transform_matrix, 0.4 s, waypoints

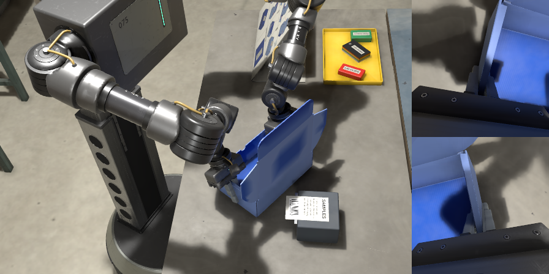R 435 -86 35, 41 -13 -90, -21 -98 4, 9. L 473 156 29, 23 -6 -97, -21 -98 1, 9. Base. Camera 933 -772 1259, -43 51 -75, 83 55 -11
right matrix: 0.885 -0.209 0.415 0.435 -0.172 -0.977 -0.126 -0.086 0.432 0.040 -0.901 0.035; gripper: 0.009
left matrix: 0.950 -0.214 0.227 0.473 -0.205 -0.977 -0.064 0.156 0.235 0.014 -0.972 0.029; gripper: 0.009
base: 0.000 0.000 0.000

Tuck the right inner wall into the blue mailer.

right matrix: 0.850 -0.222 0.477 0.443 -0.136 -0.969 -0.209 -0.090 0.508 0.113 -0.854 0.035
left matrix: 0.954 -0.219 0.203 0.471 -0.213 -0.976 -0.051 0.156 0.210 0.006 -0.978 0.027; gripper: 0.000
